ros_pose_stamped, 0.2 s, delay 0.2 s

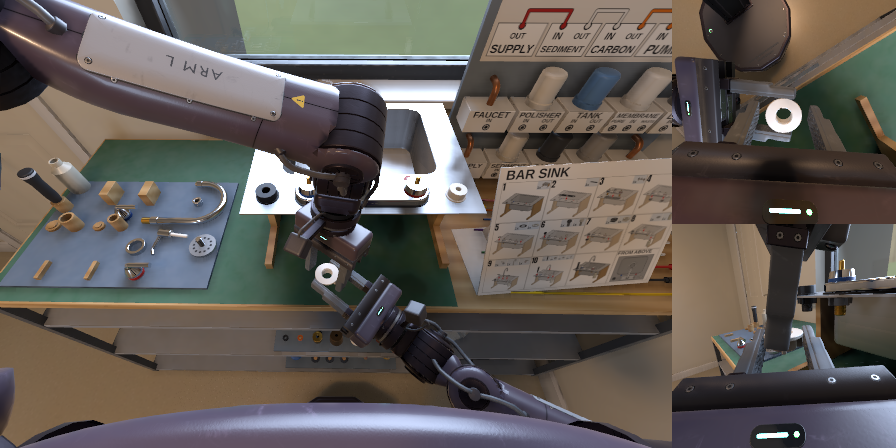R 361 15 183, 59 79 18, 80 -60 0, 41. L 359 17 199, -17 12 -98, 60 80 -1, 56. Base. Head 0 53. Camera 129 -1 646, 60 0 -80, 0 -100 0
right_pose: {position: {x: 0.3612, y: 0.0148, z: 0.1830}, orientation: {x: -0.572, y: -0.287, z: -0.688, w: 0.344}}
right_gripper: {position: 0.0407}
left_pose: {position: {x: 0.3589, y: 0.0167, z: 0.1992}, orientation: {x: -0.318, y: -0.942, z: -0.031, w: 0.101}}
left_gripper: {position: 0.0557}
base: {forward: 0.0000, left: 0.0000, turn_left: 0.000}
head: {pan: 0.001, tilt: 0.925}

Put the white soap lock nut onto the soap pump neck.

right_pose: {position: {x: 0.3608, y: 0.0148, z: 0.1834}, orientation: {x: -0.572, y: -0.287, z: -0.688, w: 0.344}}
right_gripper: {position: 0.0309}
left_pose: {position: {x: 0.3586, y: 0.0172, z: 0.2359}, orientation: {x: -0.318, y: -0.942, z: -0.031, w: 0.101}}
base: {forward: 0.0001, left: 0.0002, turn_left: 0.000}
